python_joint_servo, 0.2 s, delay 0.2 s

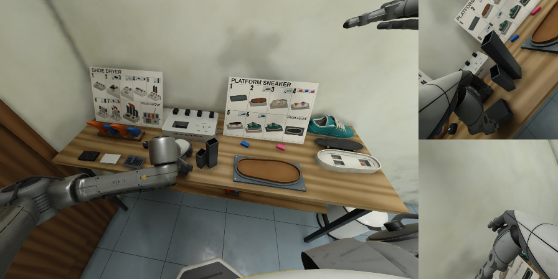R joints 10 83 50 132 -125 96 -58, 475 -456 564, 93 22 -30, 24 -97 4, 104, tips 9 -10 133, 25 112 135, 7 113 135, -11 113 131. L joints 52 33 -74 121 21 -82 59, 551 -3 70, 9 13 -99, -84 54 0, 59, tips 12 -13 134, 26 -88 135, 7 -89 135, -11 -43 72. Torso joints 713. Base. Camera 132 -20 632, 67 -15 -73, -23 -97 0
right.servo_j([0.169, 1.442, 0.872, 2.311, -2.183, 1.678, -1.008])
right.gripper.move(0.104)
right.move_thumb(0.009, -0.010, 0.133)
right.move_index(0.025, 0.112, 0.135)
right.move_middle(0.007, 0.113, 0.135)
right.move_ring(-0.011, 0.113, 0.131)
left.servo_j([0.906, 0.581, -1.296, 2.105, 0.370, -1.423, 1.037])
left.gripper.move(0.059)
left.move_thumb(0.012, -0.013, 0.134)
left.move_index(0.026, -0.088, 0.135)
left.move_middle(0.007, -0.089, 0.135)
left.move_ring(-0.011, -0.043, 0.072)
torso.move(0.713)
base.move(0.000, 0.000, 0.000)

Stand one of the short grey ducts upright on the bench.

left.servo_j([0.856, 0.563, -1.329, 2.035, 0.308, -1.353, 1.023])
left.move_thumb(0.013, -0.013, 0.134)
left.move_middle(0.007, -0.088, 0.135)
left.move_ring(-0.011, -0.043, 0.071)
